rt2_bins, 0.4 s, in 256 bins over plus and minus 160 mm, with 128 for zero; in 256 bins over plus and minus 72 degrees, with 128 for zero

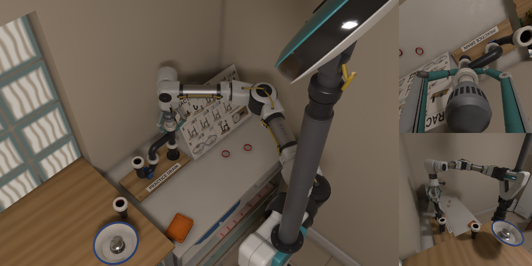R 709 -216 221, 0 0 -100, 87 50 1, 38, tips 0 -24 198, 22 14 199, -22 13 199. Base. Camera -142 495 1522, 44 -46 -77, -72 -69 0

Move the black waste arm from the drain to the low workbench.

0 128 128 135 128 128 128 222 128 128 128 128 128 128 128 128 128 128 128 128
